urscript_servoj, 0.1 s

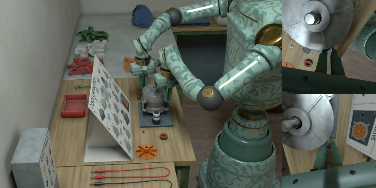R joints 85 10 -90 70 111 -100 -13, 536 -33 114, -1 1 -100, 97 25 0, 9. L joints 63 23 -68 104 107 -129 41, 437 79 115, 0 0 -100, -97 -24 0, 9. Torso joints 328. Base. Camera 634 1357 946, -5 -84 -53, -100 7 -1
servoj([1.4832, 0.1822, -1.5776, 1.2266, 1.9333, -1.7448, -0.2320]) # right
rq_move(234) # right
servoj([1.1077, 0.4034, -1.1838, 1.8090, 1.8740, -2.2545, 0.7240]) # left
rq_move(234) # left
set_torso([0.328])
set_base([0.000, 0.000, 0.0000])

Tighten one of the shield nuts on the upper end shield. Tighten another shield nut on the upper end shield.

servoj([1.4834, 0.1769, -1.5766, 1.2184, 1.9345, -1.7456, -0.2344]) # right
rq_move(240) # right
servoj([1.1082, 0.4016, -1.1831, 1.8073, 1.8727, -2.2533, 0.7241]) # left
rq_move(240) # left
set_base([0.000, 0.000, 0.0002])
